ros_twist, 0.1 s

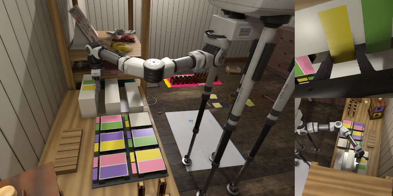R 850 -132 138, 0 0 -100, 1 -100 0, 50. Base. Camera 753 798 659, -18 -82 -55, -98 19 4

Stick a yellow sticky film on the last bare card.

twist: {linear: {x: 0.001, y: 0.000, z: 0.061}, angular: {x: 0.00, y: 0.00, z: 0.00}}
gripper: {position: 0.045}
cmd_vel: {linear: {x: 0.000, y: 0.000}, angular: {z: 0.00}}
